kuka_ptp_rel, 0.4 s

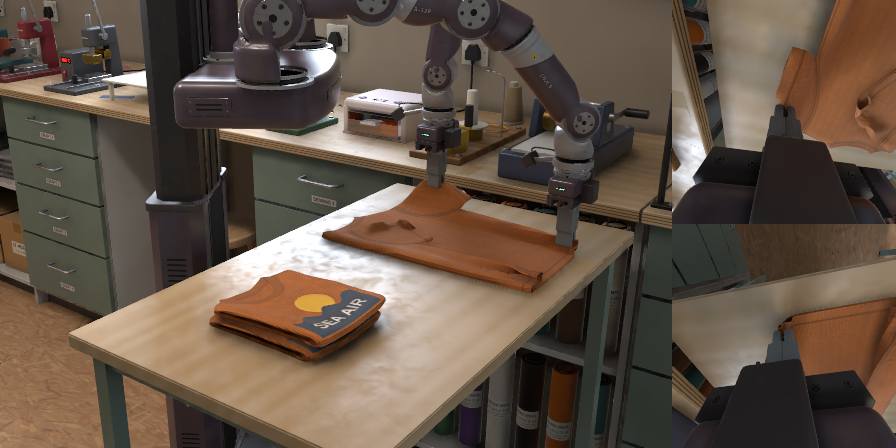R joints -8 79 8 53 1 40 40, 574 -110 29, 0 1 -100, -53 -85 -1, 3. L joints -16 58 3 125 2 -6 -18, 346 110 67, -1 0 -100, -53 -85 0, 4. Torso joints 832. Base. Camera 271 -1527 578, -8 93 -35, 100 8 -1

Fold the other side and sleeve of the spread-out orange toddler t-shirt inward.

R: PTP_REL {A1 1.07, A2 -3.68, A3 2.05, A4 4.02, A5 1.79, A6 -3.44, A7 -2.61}
R: GRIP(0.0)
L: PTP_REL {A1 -4.37, A2 -4.90, A3 -0.11, A4 3.54, A5 0.52, A6 1.49, A7 3.84}
L: GRIP(0.0)
